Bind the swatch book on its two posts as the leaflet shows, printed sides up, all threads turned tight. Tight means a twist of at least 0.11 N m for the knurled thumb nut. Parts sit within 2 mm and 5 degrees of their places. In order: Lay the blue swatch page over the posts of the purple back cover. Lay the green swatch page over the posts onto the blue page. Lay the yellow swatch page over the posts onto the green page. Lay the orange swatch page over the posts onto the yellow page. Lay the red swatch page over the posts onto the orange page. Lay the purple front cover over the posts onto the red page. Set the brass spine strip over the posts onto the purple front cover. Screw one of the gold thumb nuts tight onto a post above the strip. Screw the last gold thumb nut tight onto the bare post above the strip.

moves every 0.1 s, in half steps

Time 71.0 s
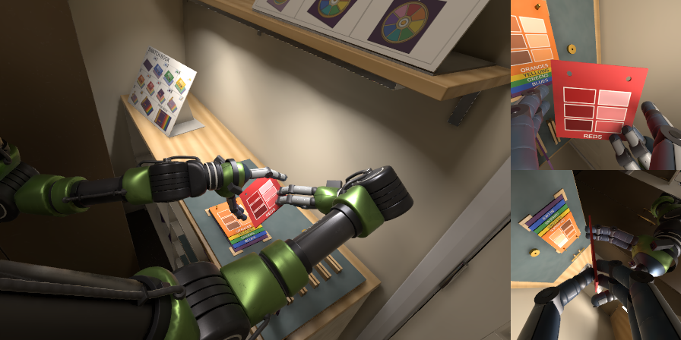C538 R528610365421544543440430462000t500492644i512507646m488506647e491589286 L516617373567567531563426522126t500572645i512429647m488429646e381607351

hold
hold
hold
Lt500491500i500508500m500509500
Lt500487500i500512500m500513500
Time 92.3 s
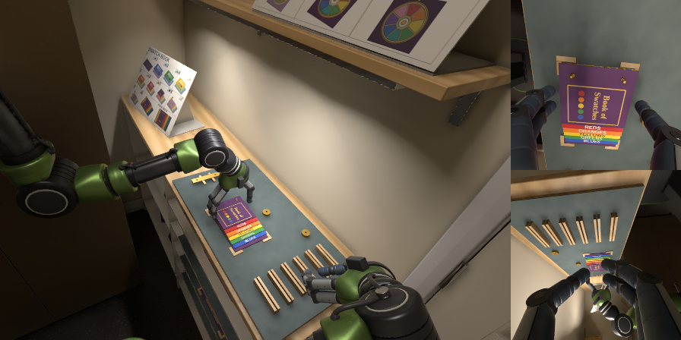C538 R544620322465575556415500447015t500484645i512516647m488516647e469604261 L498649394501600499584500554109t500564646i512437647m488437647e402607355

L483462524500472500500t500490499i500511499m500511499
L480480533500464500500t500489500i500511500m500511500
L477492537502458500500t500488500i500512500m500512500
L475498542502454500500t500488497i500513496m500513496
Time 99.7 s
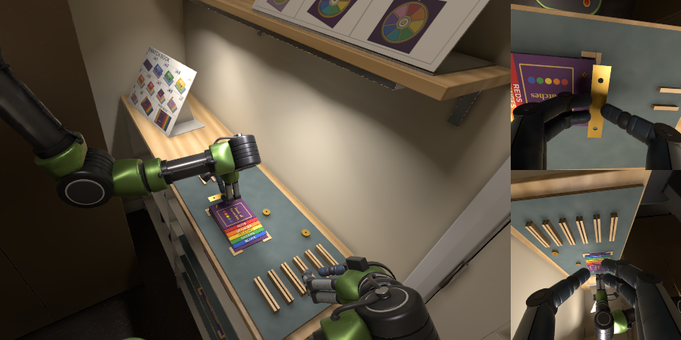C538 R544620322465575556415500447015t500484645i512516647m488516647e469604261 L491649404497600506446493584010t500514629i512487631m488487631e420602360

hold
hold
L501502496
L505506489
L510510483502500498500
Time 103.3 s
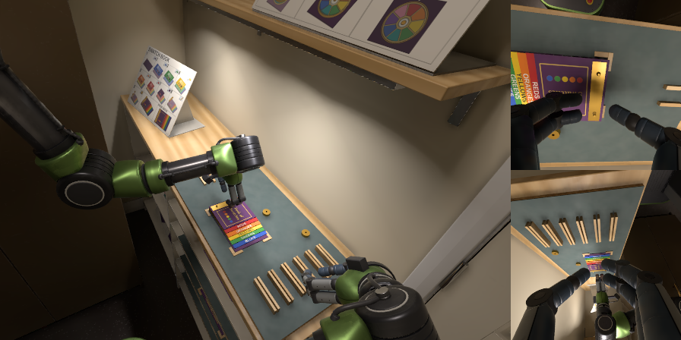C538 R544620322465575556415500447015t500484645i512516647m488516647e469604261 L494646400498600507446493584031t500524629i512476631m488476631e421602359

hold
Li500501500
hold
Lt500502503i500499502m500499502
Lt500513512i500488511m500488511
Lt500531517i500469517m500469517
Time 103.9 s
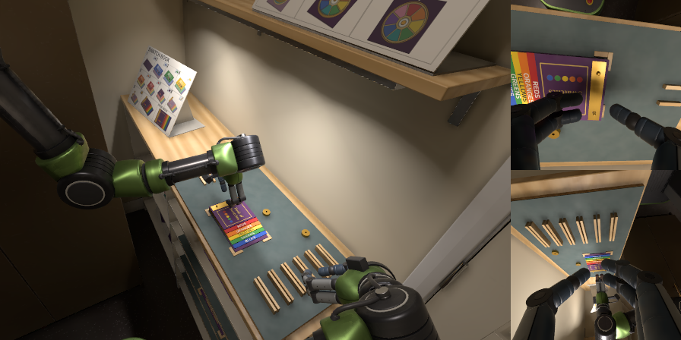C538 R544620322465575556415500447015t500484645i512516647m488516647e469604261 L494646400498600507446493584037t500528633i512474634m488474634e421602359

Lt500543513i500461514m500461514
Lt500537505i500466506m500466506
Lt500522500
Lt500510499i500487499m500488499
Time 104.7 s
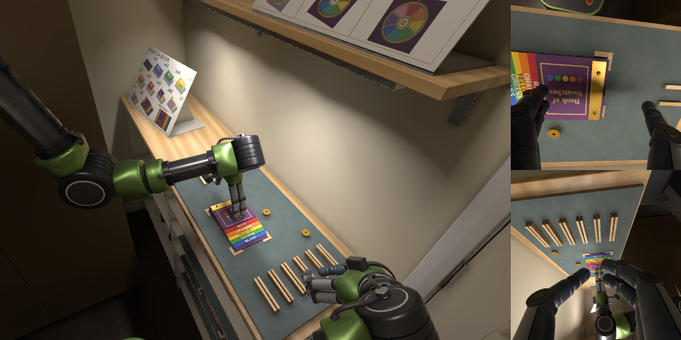C538 R544620322465575556415500447015t500484645i512516647m488516647e469604261 L494646400498600507447493584126t500574646i512428647m488428647e422602359

L539476487498520500500
L560482480496532501500t500490499i500509499m500509499
L575492474496540501500t500489499i500510499m500510499
L583498471494546501500t500489500i500511500m500511500
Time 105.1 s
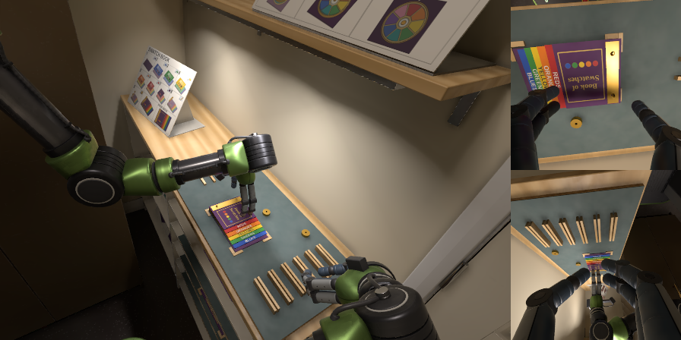C538 R544620322465575556415500447015t500484645i512516647m488516647e469604261 L503643397498600505461494592099t500559646i512443647m488443647e427599359

L585498471494546499500t500488500i500512500m500511500
L587498470496546499500t500488500i500512500m500512500
L585498471496546499500t500488500i500512500m500511500
L585498471496546499500t500488500i500512500m500512500
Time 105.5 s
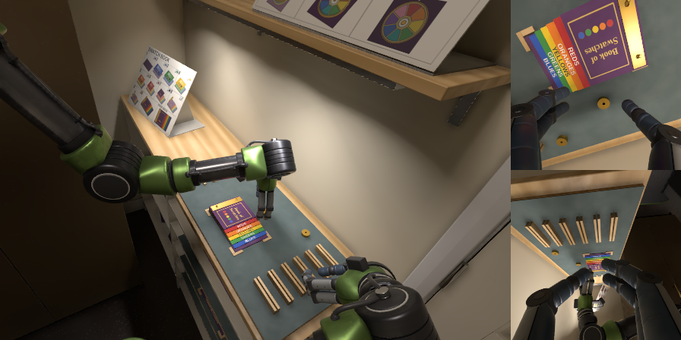C538 R544620322465575556415500447015t500484645i512516647m488516647e469604261 L521643392499600502492498600068t500543645i512458647m488458647e437595359

L585498471494548499500t500488500i500512500m500512500
L585498471494548499500t500488500i500512500m500512500
L585498471494546499500t500499500i500501500m500501500
L585498471494546499500t500495499i500504499m500504499
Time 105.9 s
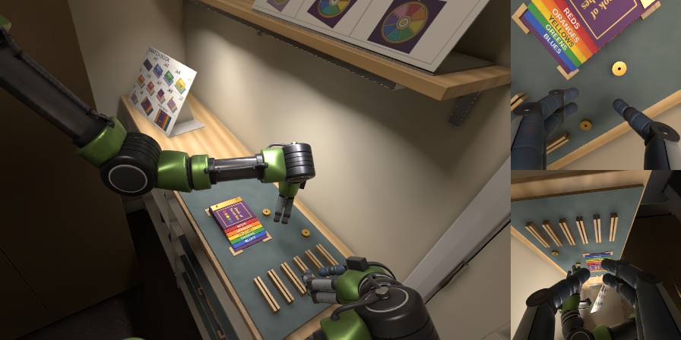C538 R544620322465575556415500447015t500484645i512516647m488516647e469604261 L537643386499600499521501598049t500533646i512468647m488467647e446589358

L585502471494546499500t500499500i500501500m500501500
L585512473496546499500t500495499i500504499m500504499
L576522476496542499500t500498500i500503500m500503500
L560528480496532499500i500501500m500501500
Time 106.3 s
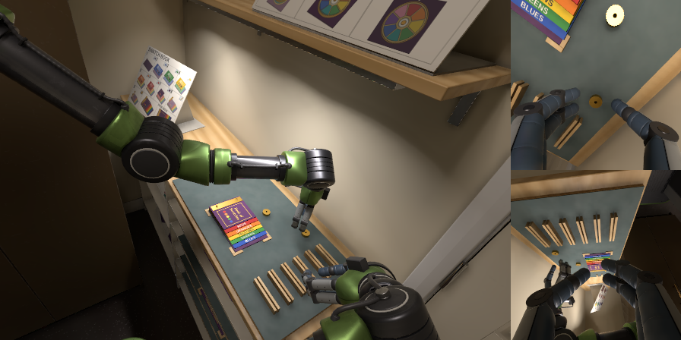C538 R544620322465575556415500447015t500484645i512516647m488516647e469604261 L550645382497600497544504590042t500530645i512471646m488470646e458578358

L537524487498522498500t500496500i500503500m500503500
Lt500500501i500500501m500500501
L502504498t500497500i500503500m500503500
Lt500501500i500501500m500502500
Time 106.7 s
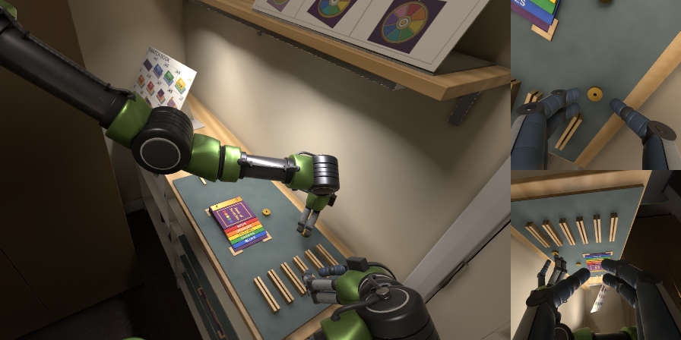C538 R544620322465575556415500447015t500484645i512516647m488516647e468604261 L555649380497600496552505585039t500528645i512472647m488472647e463572359

L496498501
Lt500501500
L496502501
L496508501
L496518501
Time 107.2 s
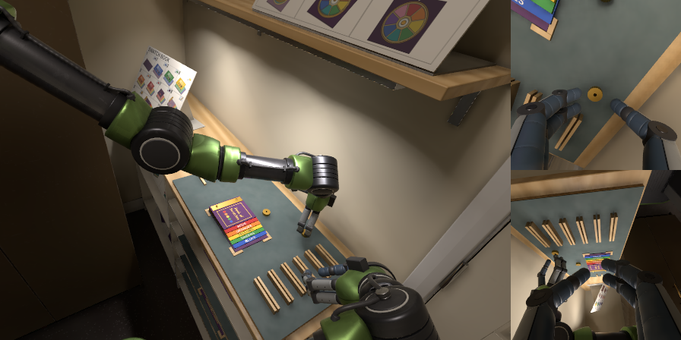C538 R544620322465575556415500447015t500484645i512516647m488516647e468604261 L555649380498600496552505585038t500528645i512473646m488473646e463572358

L496528499
L496532499
L496530499
L496520499
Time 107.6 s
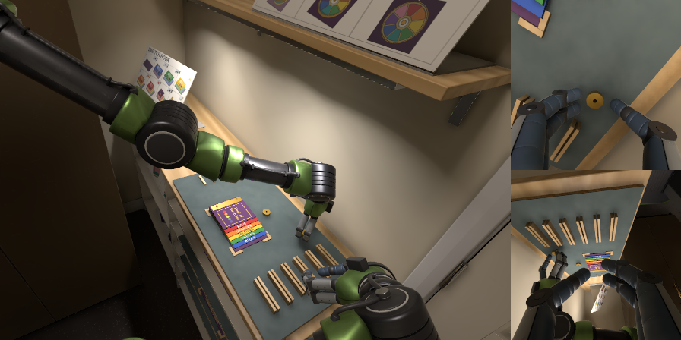C538 R544620322465575556415500447015t500484645i512516647m488516647e468604261 L555654380498600496552505585038t500528645i512473646m488473646e466568359

L496508501
hold
L494504499498500500500
Lt500501501
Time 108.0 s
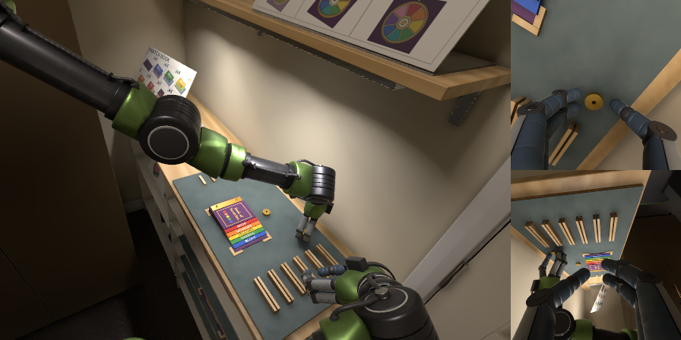C538 R544620322465575556415500447015t500484645i512516647m488516647e469604261 L555656380498600497552504585038t500528645i512473646m488473646e468566359

hold
Lt500497501i500505500m500505500
Lt500496500
Lt500496500
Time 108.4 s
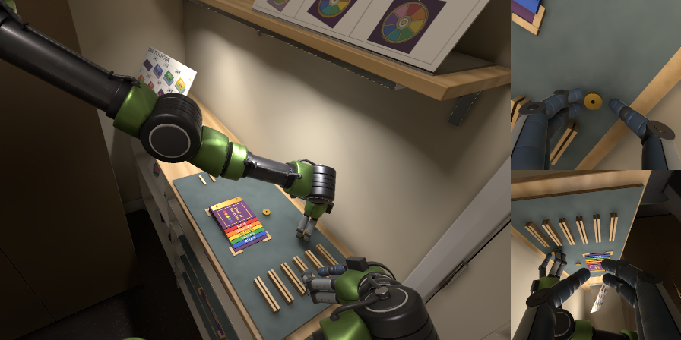C538 R544620322465575556415500447015t500484645i512516647m488516647e469604261 L556655381498600496552504585033t500526645i512476646m488476646e468566359

Lt500495500i500505500m500505500
L490504497i500504500m500505500
Lt500496500i500505500
Lt500496500i500505500m500505500
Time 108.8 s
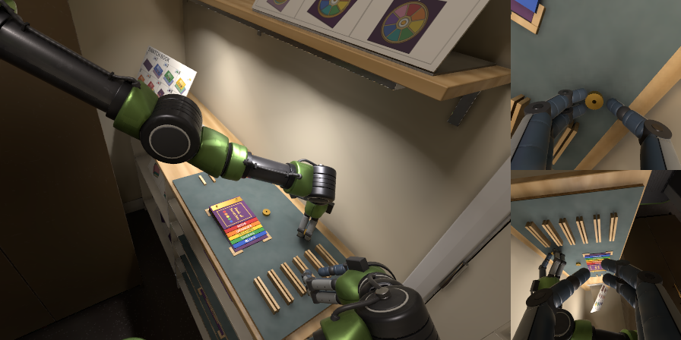C538 R544620322465575556415500447015t500484645i512516647m488516647e469604261 L556655380498600496552504585025t500523645i512481646m488481646e468566359

Lt500496500i500505500m500505500
Lt500496500i500505500m500505500
Lt500496500i500505500m500505500
Lt500501500i500500499m500505500
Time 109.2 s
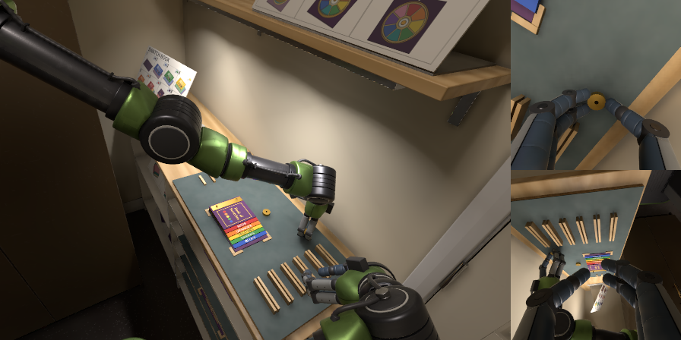C538 R544620322465575556415500447015t500484645i512516647m488516647e469604261 L556655380498600496552504585018t500521645i512485647m488486647e468566359

Li500499500m500505500
Lt500495499i500504499m500503499
Lt500490497i500509497m500505497
Lt500485495i500512496m500508496
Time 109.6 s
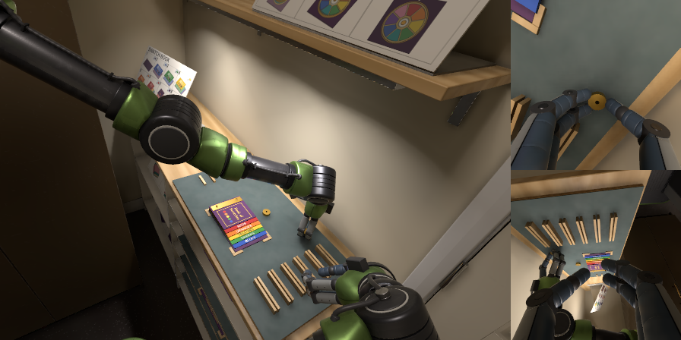C538 R544620322465575556415500447015t500484645i512516647m488516647e469604261 L556656380498600496552504585017t500521645i512486647m488488647e468566359

Li500510496
L492494499t500488496
L492480499
L488458502500498500500
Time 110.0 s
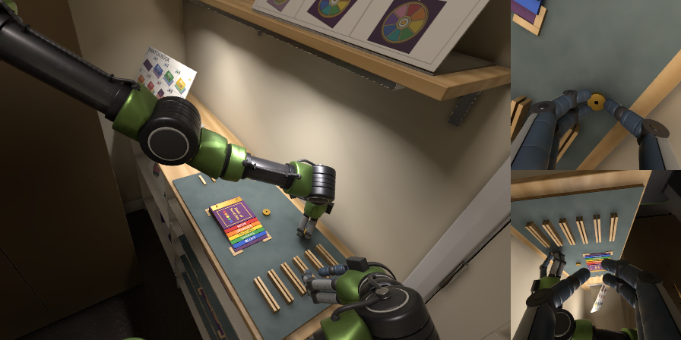C538 R544620322465575556415500447015t500484645i512516647m488516647e469604261 L555655380498600496552505585015t500519644i512486646m488489646e466568359

L485434506500494500500
L469436512500484500500
L456454522498472500500
R495500507 L443478528498464500500
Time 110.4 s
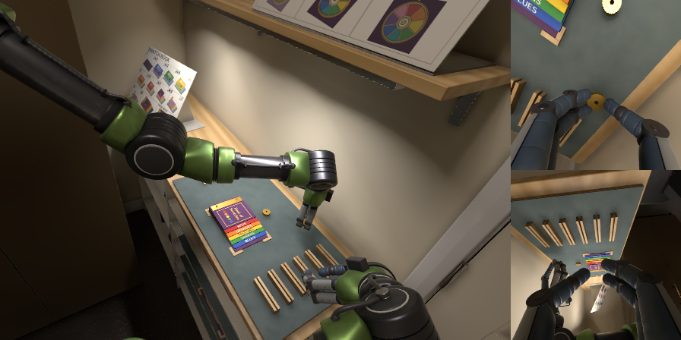C538 R544620322465575556415500447015t500484645i512516647m488516647e468604261 L553646381498600496547504588015t500519644i512486646m488489646e459577359

R490504515 L438492532500458500500
R478512535 L436498535500458502500
R464520561 L436500535500456502500
R450526583 L436500535500456502500
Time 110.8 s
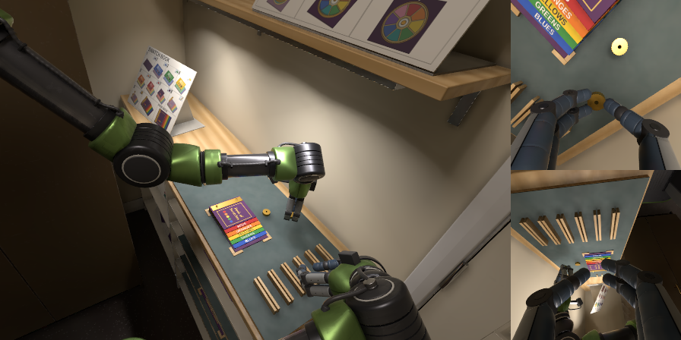C538 R541622327465575556415500447015t500484645i512516647m488516647e467605261 L541644388500600495521505598015t500519644i512486646m488489646e452584360

R444530594 L434500535500456500500
R442532598 L436500535500456500500
R442534598 L436500535500458500500
R442534598 L436500535500458502500
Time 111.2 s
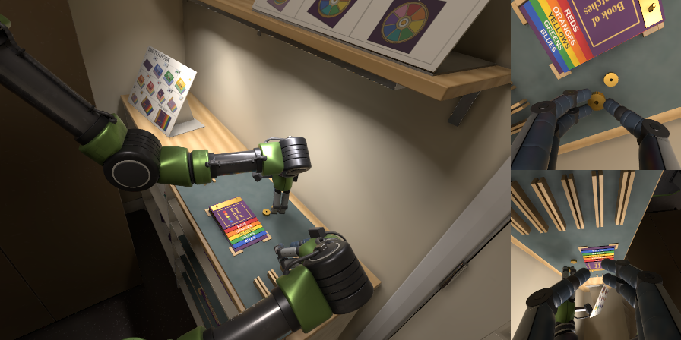C538 R533626342464575556416500446015t500484645i512516647m488516647e462605264 L531645393501600495497505600015t500519644i512486646m488489646e445589362

R442534598 L436500535500458502500
R442532598 L436500533498456502500
R443534600 L436500533498456502500
R445532600502500500500 L436500533500456500500
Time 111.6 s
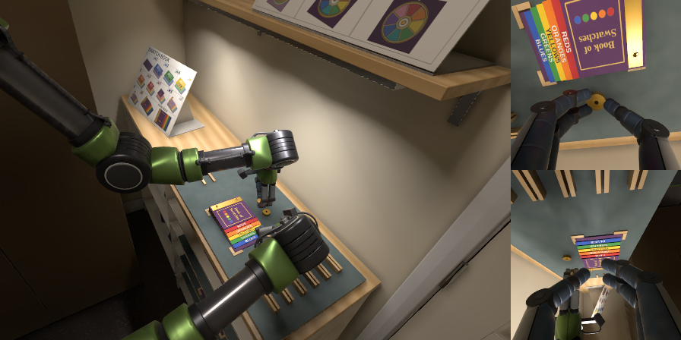C538 R522634361464575556416500446015t500484645i512516647m488516647e460605267 L519645399502600495468505595015t500519644i512486646m488489646e440592364

R444534598 L436502533500456500500
R444532596 L438502532500458502500
R444532594 L440500532500458502500
R454530581 L449500527500466502500
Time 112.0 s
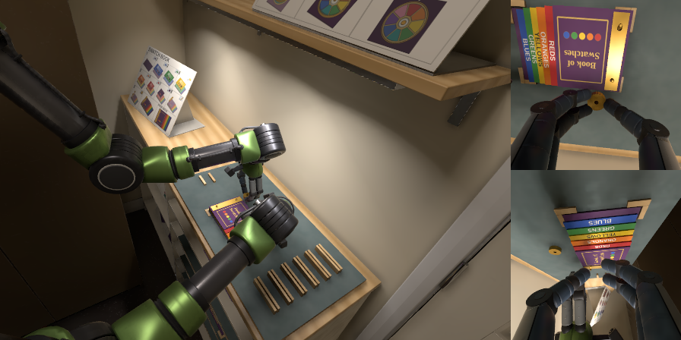C538 R512640379464575556416500446015t500484645i512516647m488516647e460604273 L508645405503600496445505583015t500519644i512486646m488489646e434595366

R465532555 L462500519500474500500
R480534531 L477500509500486500500t500489497i500511496
R489536511
R496534503 L496496499500498502500
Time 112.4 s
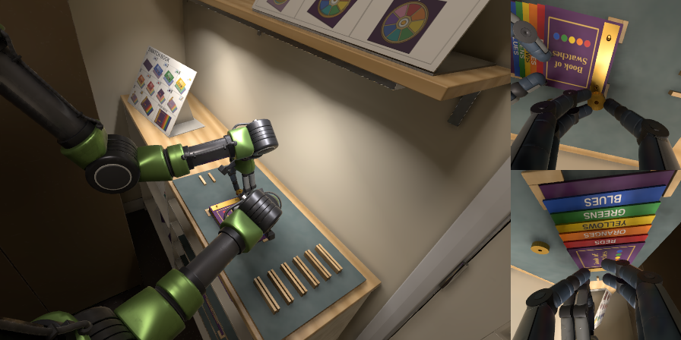C538 R507646387464575556416500446015t500484645i512516647m488516647e460604276 L503646408504600496435505576015t500519645i512486646m488489646e432596366

R500528498
R500518498
hold
hold
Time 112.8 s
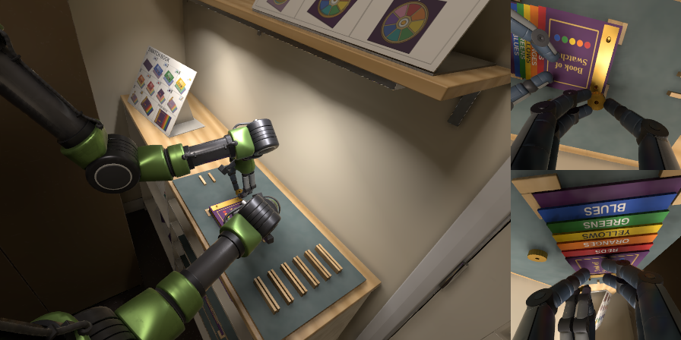C538 R507649387464574557416500446015t500484645i512516646m488516647e461603277 L503645408503600496435505576015t500519645i512486646m488489646e432596367

L500500500
hold
hold
L498500498
Ri500500501 L495500495
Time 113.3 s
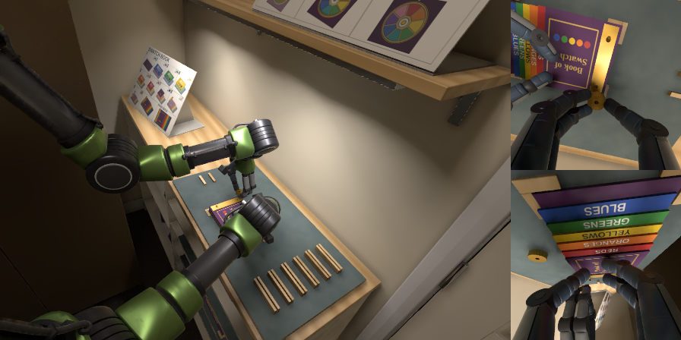C538 R507649387464574557416500446016t500484645i512516646m488516647e461603277 L503645408503600496435505576015t500519645i512486646m488489646e432596367

L493502491
L491504489
L491504489
L493504491
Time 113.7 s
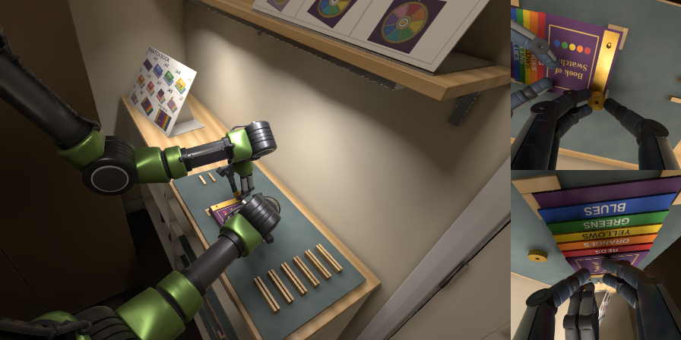C538 R507649387464574557416500446016t500484645i512516646m488516647e461603277 L502646406503600496435505576015t500519645i512486646m488489646e431597366

Ri500500502 L495506493
L495508495
L497510496
Ri500501501 L498512498
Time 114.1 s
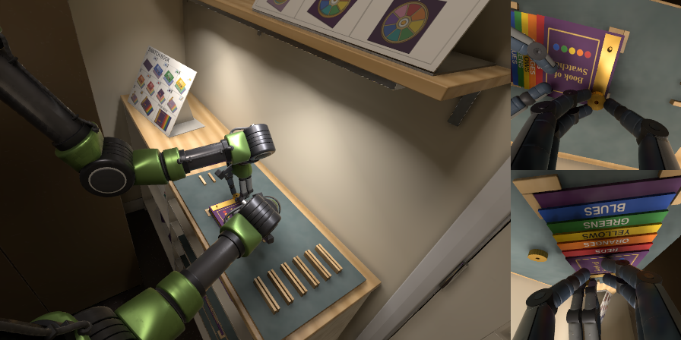C538 R507649387464574557416500446015t500484645i512516647m488516647e461603277 L501648405503600496435505576015t500519645i512486646m488489646e430597365

L500512500
L500512500
L500510500500520498500
R500500500500500500500 L498498498500500500500
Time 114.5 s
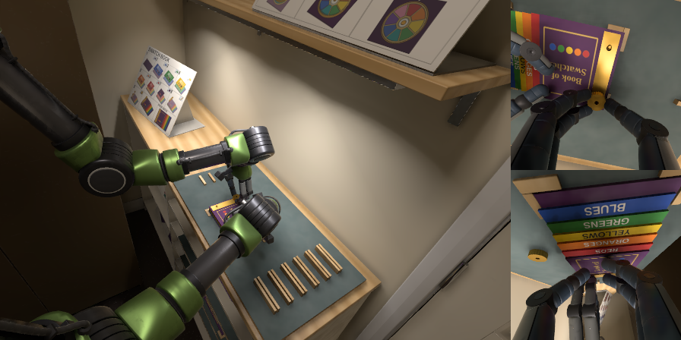C538 R507649387464574557416500446015t500484645i512516647m488516647e461603277 L501649406503600496439505579015t500519645i512486646m488489646e430598365

hold
R500500500
hold
hold
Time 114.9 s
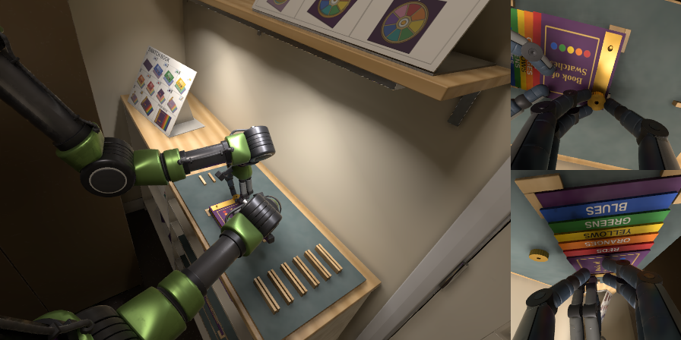C538 R508649387464574557416500446016t500484645i512517647m488516647e461603277 L501649406503600496435505576015t500519645i512486646m488489646e430598365

hold
R498500498 L500500498500546500500
L500500498500592500500
Ri500501500 L498500498500626500500
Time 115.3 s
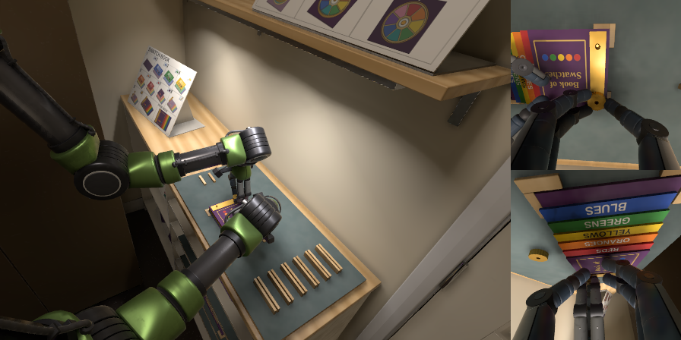C538 R508649387464574557416500446016t500484645i512516647m488516647e461603277 L501649405501600495463505593015t500519645i512486646m488489646e427599364

L498498498502634498500
L496500499502634498500
L496500501502626498500
L496498501502588498500
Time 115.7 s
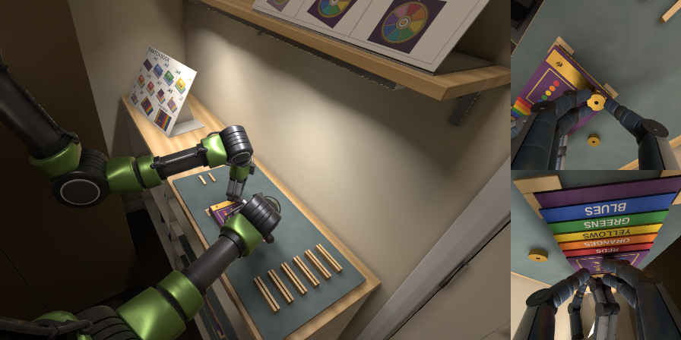C538 R508649387464574557416500446016t500484645i512516647m488516647e461603277 L501649405497600495539505592015t500519645i512486646m488489646e417603361

Ri500500499 L498498502502546498500
Li500512495m500506497
hold
hold
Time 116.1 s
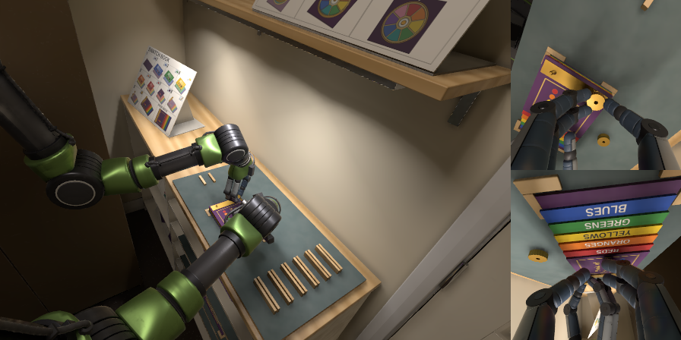C538 R508649387464574557416500446016t500484645i512516646m488516647e461603277 L501649405497600496550505586015t500518645i512485646m488488646e414604360

R498502498 Lt500492497i500510496m500505498
R498506498i500500501 L498500500t500497499i500503499m500502499
Lt500501500i500499500m500499500
L496500503500492500500t500502500i500498500m500498500
L496500503500456500500t500503500i500497500m500497500
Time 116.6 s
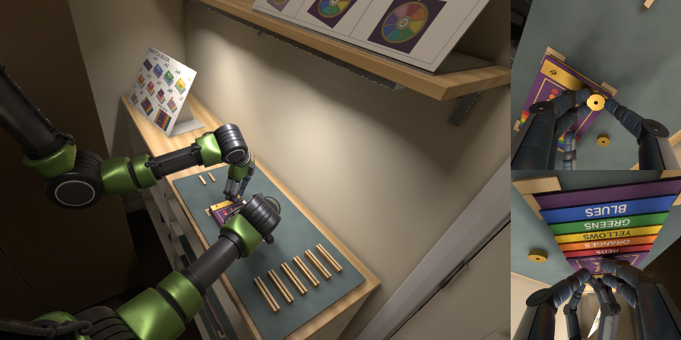C538 R507649387464574557416500446015t500484645i512515646m488516647e461603277 L501649405498600496549504587018t500520645i512484647m488487646e414604360

L496500503500412500500t500504500i500497500m500497500
Ri500501501 L498500502500378500500t500503500
L498500500500366500500t500500499m500498500
L498498500500364500500t500498500
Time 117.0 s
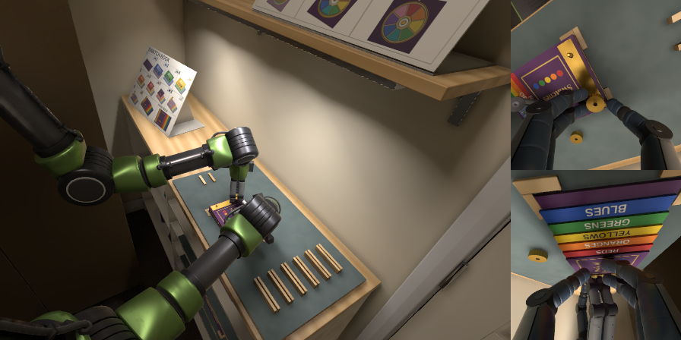C538 R507649387464574557416500446015t500484645i512515646m488516647e461603277 L501649406500600495500505600024t500523645i512481647m488483646e421602362

L498498500500372500500t500497501i500502500m500499500
Ri500502502 L498498500500410502500
L498498500500462502500t500496501
L500498498500532502500t500496499i500504499m500504500
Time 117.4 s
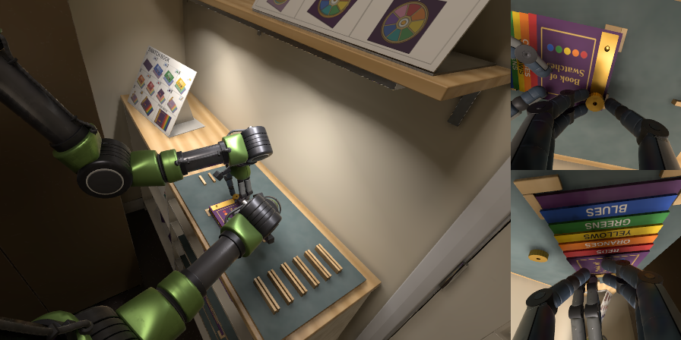C538 R508649387464574557416500446015t500484645i512516646m488516647e461603277 L501649406504600497437505578022t500521646i512482647m488482646e429598365

L500498498500588500500t500492497i500508498m500508498
L500498498500622500500t500499500i500501500m500500501
L500498500500632500500t500499500m500498500
Ri500502501 L500498500502636500500
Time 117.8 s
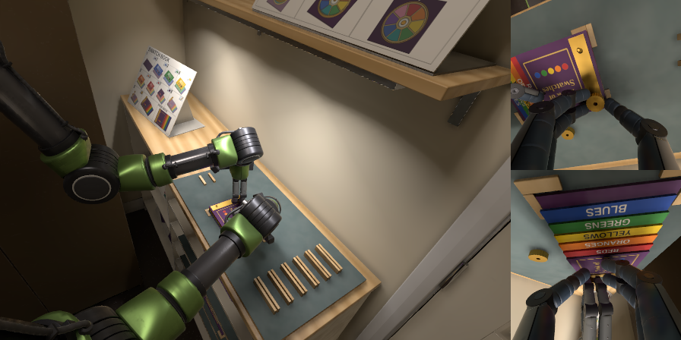C538 R508649387464574557416500446015t500484645i512516647m488516647e461603277 L501649406501600495482505598018t500519646i512484647m488484647e421602362

R498508500 L502498500502636500500
L502498498502636498500
L502498498502626498500t500502500i500495500m500495501
L500500500499588496500t500503500m500496501
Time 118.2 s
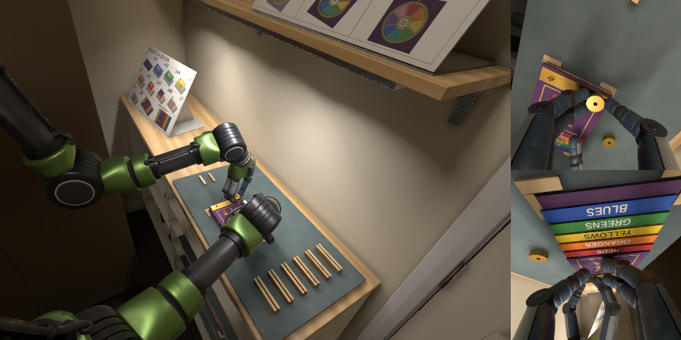C538 R508649387464574557416500446015t500484645i512516647m488516647e461603277 L501649406496600496559505580020t500519646i512483647m488483646e413604361

Ri500502501 L500498500500538498500t500503499m500496500
L498500500500470498500
L498500500500414500500t500501500
L498500500500380500500
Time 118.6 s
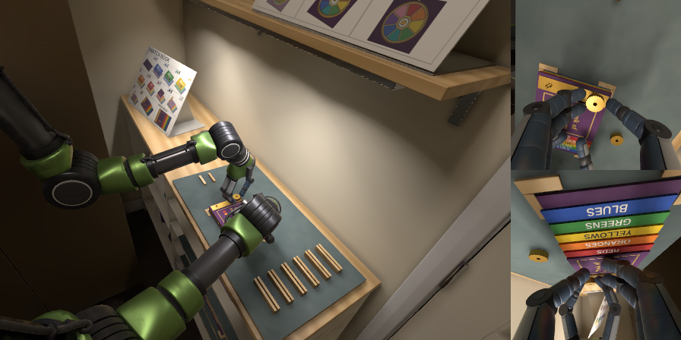C538 R508649387464574557416500446016t500484645i512516646m488516647e461603277 L501649406497600497571505570027t500523645i512478647m488479647e413604360

L498498500500366500500
L500498500502364500500
L498498500502364500500
L498498500502364502500
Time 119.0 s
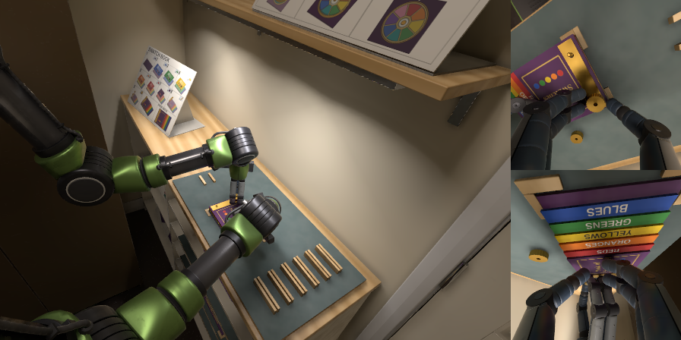C538 R508649387464574557416500446016t500484645i512516646m488516647e461603277 L501649406501600495490505599028t500523646i512478647m488478646e421602362

L498498500500372502500t500496500i500505500m500504500
L498498500500410502500t500496499i500503499m500502499
L498498500500462502500t500488496i500509497m500509498
L498498500500532502500t500497499i500503499m500502500
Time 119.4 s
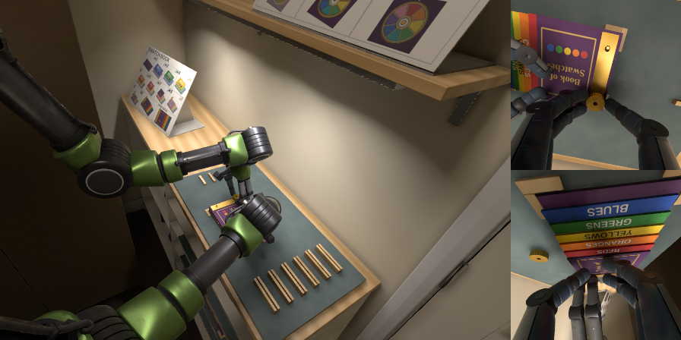C538 R508649387464574557416500446016t500484645i512517646m488516647e461603277 L501649406504600497436505577020t500519645i512482646m488481646e429598365

L500498500498586500500t500491497i500507498m500507498
L500498498500620500500t500486494i500512496m500509497
L502498500500632500500i500511497
Ri500501502 L502498498502636500500t500487495
